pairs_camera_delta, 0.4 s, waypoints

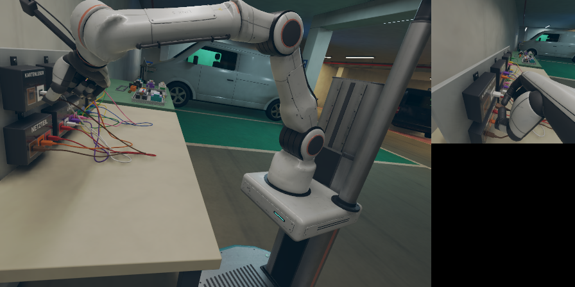R -423 -114 592, -70 66 26, -15 -49 86, 0, tips 26 52 155, 26 79 157, 9 64 88, -15 61 79, -31 60 72. Base. Camera 1210, 18 -93 -31

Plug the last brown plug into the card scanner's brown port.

position x=+0 y=+0 z=+0 rotation rx=-0.3 ry=-0.1 rz=+0.3 grip=+1 thumb thumb_x=+1 thumb_y=+8 thumb_z=-4 index index_x=+1 index_y=-8 index_z=-4 middle middle_x=+0 middle_y=+0 middle_z=+0 ring ring_x=+0 ring_y=+1 ring_z=-1 little little_x=+1 little_y=+0 little_z=+1 | base forward=+0 left=+0 turn_left=+0.0
